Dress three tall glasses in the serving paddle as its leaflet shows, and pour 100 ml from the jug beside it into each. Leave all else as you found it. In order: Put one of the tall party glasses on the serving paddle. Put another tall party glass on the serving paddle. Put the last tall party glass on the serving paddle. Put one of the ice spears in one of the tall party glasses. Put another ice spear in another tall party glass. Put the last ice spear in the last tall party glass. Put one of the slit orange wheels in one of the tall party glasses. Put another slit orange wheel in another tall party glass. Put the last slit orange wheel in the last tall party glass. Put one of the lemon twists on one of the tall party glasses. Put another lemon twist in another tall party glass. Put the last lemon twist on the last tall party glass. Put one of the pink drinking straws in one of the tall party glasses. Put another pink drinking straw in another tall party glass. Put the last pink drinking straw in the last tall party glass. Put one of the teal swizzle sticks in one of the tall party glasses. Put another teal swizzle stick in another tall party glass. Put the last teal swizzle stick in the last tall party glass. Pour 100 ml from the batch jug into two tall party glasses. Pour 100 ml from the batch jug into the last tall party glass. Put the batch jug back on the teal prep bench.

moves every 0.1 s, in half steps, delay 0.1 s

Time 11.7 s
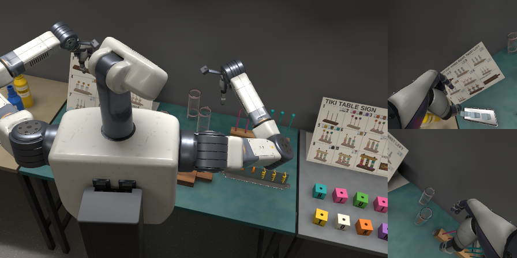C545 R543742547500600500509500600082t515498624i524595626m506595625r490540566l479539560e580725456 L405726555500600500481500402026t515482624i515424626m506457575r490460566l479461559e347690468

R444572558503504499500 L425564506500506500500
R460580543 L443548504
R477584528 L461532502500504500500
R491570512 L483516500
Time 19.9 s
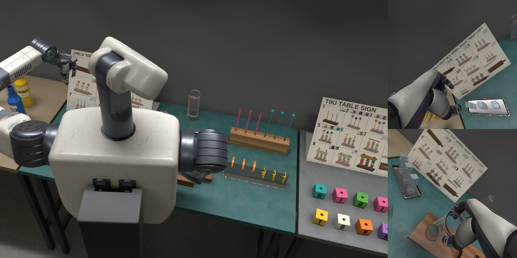C545 R446779513500600500512500599051t515512625i524578626m507577625r489542556l478542551e518753457 L388741556500600500476500403026t515482624i515424626m506457575r490460566l479461559e341695460

R500510500
R500510500
R500510500
R500510500
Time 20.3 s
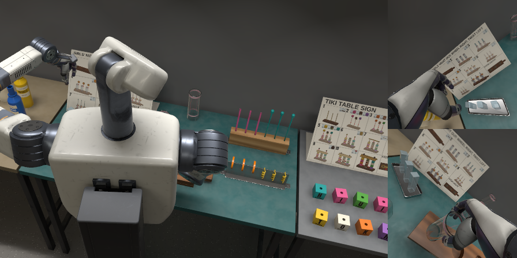C545 R446781513500600500511500599051t515512625i524578626m507577625r489542556l478542551e518754456 L388741556500600500476500403026t515482624i515424626m506457575r490460566l479461559e341695460

R500510500
hold
R500498500t503519497r500501499
hold
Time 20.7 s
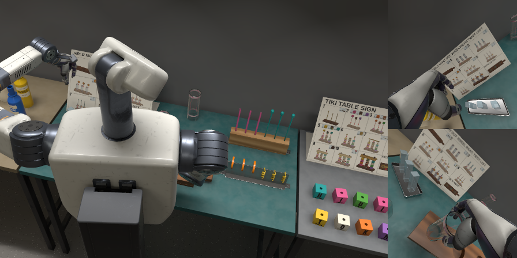C545 R446782513499600500512500599051t514512625i524578626m507577625r489542556l478542551e518754456 L388741556500600500476500403026t515482624i515424626m506457575r490460566l479461559e341695460

hold
hold
hold
hold
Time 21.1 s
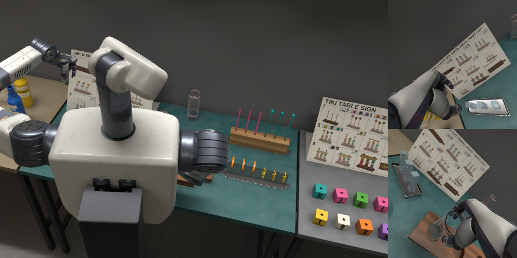C545 R446782513500600500512500599051t516512624i524578626m507577625r490543556l478542551e518754456 L388741556500600500476500403026t515482624i515424626m506457575r490460566l479461559e341695460

R500500500t500510499i499495499m500495499
Rt500501500i500499500m500499500
Rt500498500i500502500m500502500
Rt500497500i500504500m500504500
Rt500492500i500510500m500511500r500499502l500499501
Rt500485500i500516500m500517500r500498504l500499504
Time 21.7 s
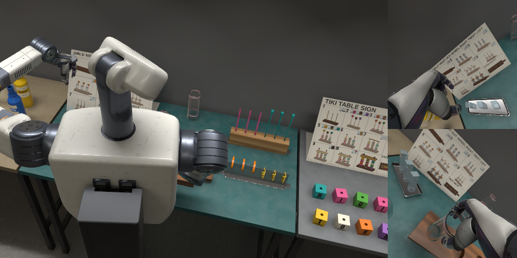C545 R446782513500600500512500599057t516509624i524581626m507580626r490543556l478542551e518754456 L388741556500600500476500403026t515482624i515424626m506457575r490460566l479461559e341695460

Rt500490500i500512500m500513500l500499503
Rt500496500r500499506l501499505
hold
Rr500500504l500500503
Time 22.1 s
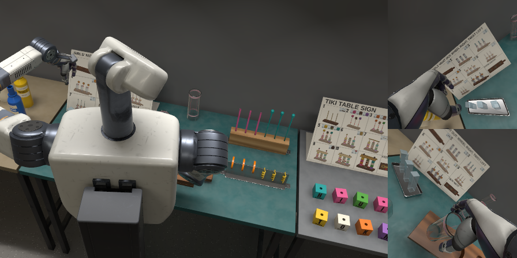C545 R446782513500600500512500599082t515498625i524595626m507595626r490541562l478540556e518754456 L388741556500600500476500403026t515482624i515424626m506457575r490460566l479461559e341695460

R501490498l500500502
R500470500r500500502
R504444506l501500501
R513424516l501500501
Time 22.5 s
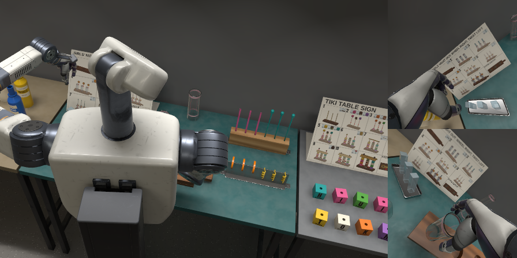C545 R446779513500600500512500599082t515498625i524595626m507595626r490541564l478540558e518754457 L388741556500600500476500403026t515482624i515424626m506457575r490460566l479461559e341695460

R534430534r500500501
R558460556l500499501
R577488574e554480527
R583500581
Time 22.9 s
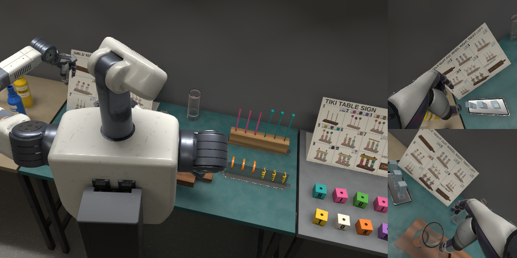C545 R455767521500600500511500599082t515498625i524595626m507595626r490541566l478539559e520750462 L388741556500600500476500403026t515482624i515424626m506457575r490460566l479461559e341695460

R582500582
R578500581
R577502578501500498500
R575502573
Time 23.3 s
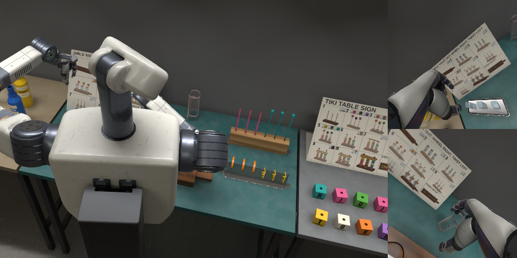C545 R471767537500600500511501599082t515498625i524595626m507595626r490541566l478539560e531746466 L388741556500600500476500403026t515482624i515424626m506457575r490460566l479461559e341695460

R568502564
R548500548
R528500528
R513500511
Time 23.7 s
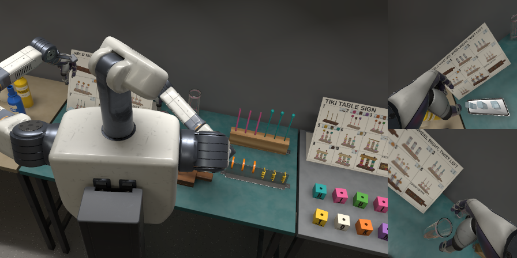C545 R483767549500600500511500599082t515498625i524595626m507595626r490541566l478539560e537743469 L388741556500600500476500403026t515482624i515424626m506457575r490460566l479461559e341695460

hold
hold
hold
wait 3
R498522499
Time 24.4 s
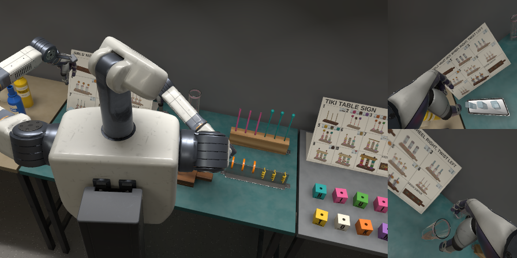C545 R484767550500600500511500599082t515498625i524595626m507595626r490541566l478539560e538742469 L388741556500600500476500403026t515482624i515424626m506457575r490460566l479461559e341695460

R500544500e504508491
R500566500
R503568503
R500562500
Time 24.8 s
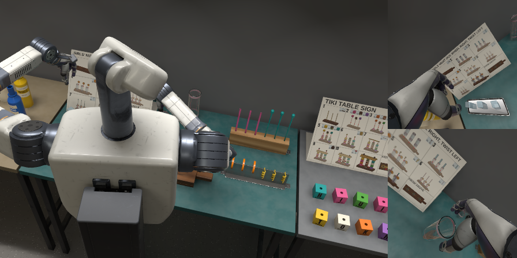C545 R484777550501600500511500599082t515498625i524595626m507595626r490541566l478539560e538744467 L388741556500600500476500403026t515482624i515424626m506457575r490460566l479461559e341695460

R500546500
R500526500
hold
hold
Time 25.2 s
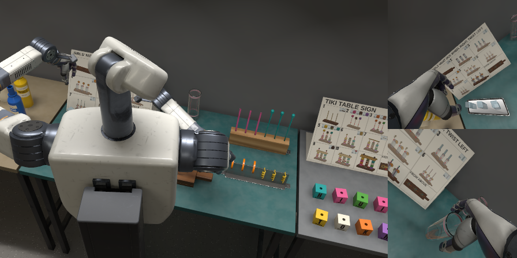C545 R484785550500600500511500599082t515498625i524595626m507595626r490541566l478539560e537746465 L388741556500600500476500403026t515482624i515424626m506457575r490460566l479461559e341695460

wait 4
Rt500504500i500496500m500495500
hold
Rt499504500i500496500
Rt499504500i500496500m500495500
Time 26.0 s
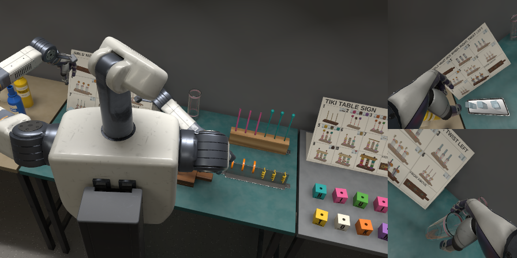C545 R484785550500600500511500599075t516502625i524591626m507591626r490541566l478539560e537746465 L388741556500600500476500403026t515482624i515424626m506457575r490460566l479461559e341695460

Ri500496500m500495500
Rt500503500i500496500m500495500
Rt500503500i500496500m500495500
Rt500503500i500496500m500495500
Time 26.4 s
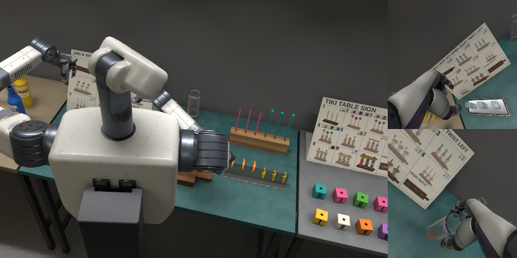C545 R484785550500600500511500599066t515505625i524587626m507585626r490541566l478539560e537746465 L388741556500600500476500403026t515482624i515424626m506457575r490460566l479461559e341695460

Rt500503500i500496500m500495500
Rt500503500i500496500m500495500
Rt500504500i500495500m500495500
Ri500495500m500494500
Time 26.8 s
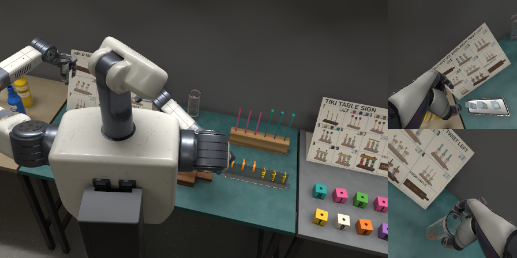C545 R484785550500600500511500599057t515509625i524582626m506579626r490541566l478539560e537746465 L388741556500600500476500403026t515482624i515424626m506457575r490460566l479461559e341695460

Rt500504500i500495500m500499500
Rt500499500i500495500
Rt500502500i500499500m500497499
Rt501509499i500496499m500493498r500500498l501500499
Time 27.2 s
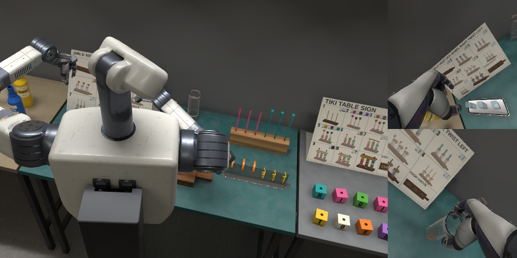C545 R484785550500600500511500599054t515509625i524577626m506578626r490541566l478539560e537746465 L388741556500600500476500403026t515482624i515424626m506457575r490460566l479461559e341695460

Rt501517499i499493499m500491498r500500497l501500497
Rt501519498i499492499m500491498
R500490500t501519498i499491499m499490498r500500497l501501497
R500470500i499490499r500500497l501501497
R498444493
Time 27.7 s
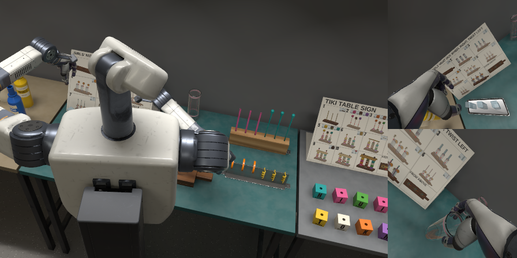C545 R484784550501600500511500599051t515511625i524577625m506576625r490540563l479539556e537746465 L388741556500600500476500403026t515482624i515424626m506457575r490460566l479461559e341695460

R496424483r500500497l500500498
R492430459e515494501
R486456429r500501497l500500498e519508484
R483486404
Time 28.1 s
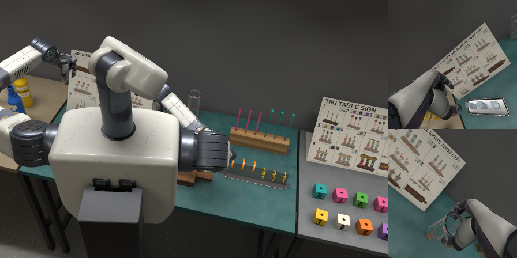C545 R483772547500600501512499599051t515511625i524577626m506576626r490540559l479540554e539745466 L388741556500600500476500403026t515482624i515424626m506457575r490460566l479461559e341695460

R484498396
R484500396r500501498l500501499
R482500395
R481502399
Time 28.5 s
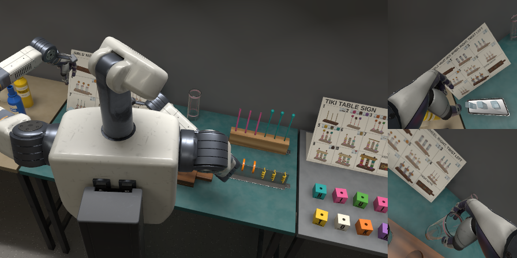C545 R480770527500600501511499599051t515510625i524577626m506576626r490541557l479540552e542750458 L388741556500600500476500403026t515482624i515424626m506457575r490460566l479461559e341695460

R482504406e506520462
R487510427e506516468
R494520459e507510477
R496522483
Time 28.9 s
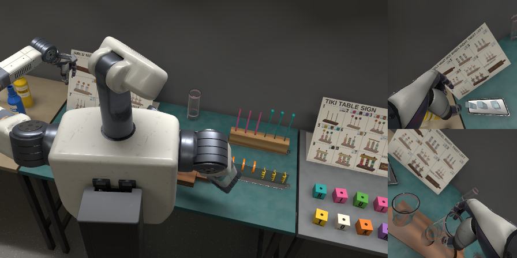C545 R477771508500600501511499599051t515510625i524577626m506576626r490542556l478541551e543754450 L388741556500600500476500403026t515482624i515424626m506457575r490460566l479461559e341695460

hold
R498502499t500519497r499501499l500501499
hold
hold
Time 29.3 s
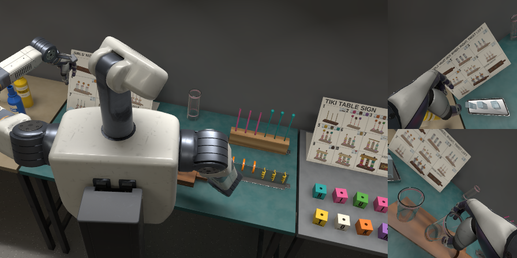C545 R476774506501600500512500599051t515510625i524577626m506576626r490542556l478541551e544755448 L388741556500600500476500403026t515482624i515424626m506457575r490460566l479461559e341695460

hold
R500500500
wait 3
R500500500
R502504501
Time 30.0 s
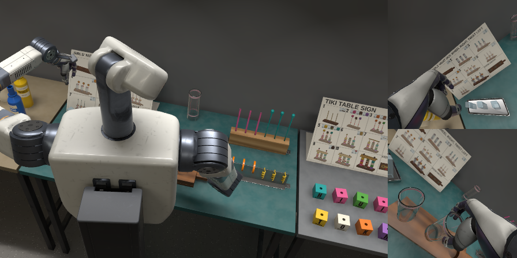C545 R476774506501600500511500599051t514511624i524577626m506576626r489543555l478542550e544755448 L388741556500600500476500403026t515482624i515424626m506457575r490460566l479461559e341695460

R502510501
R502512501
R500510500
R500510500
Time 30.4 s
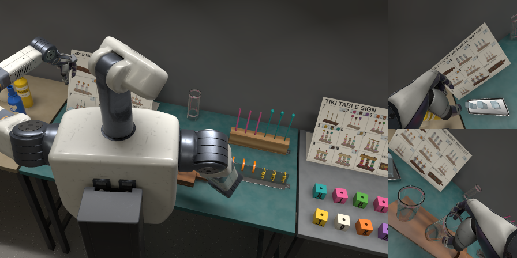C545 R477776506501600500511500599051t514511624i524577626m506576626r489543555l478542550e544756447 L388741556500600500476500403026t515482624i515424626m506457575r490460566l479461559e341695460

R500512500
R500512500
R500510500
R500510500
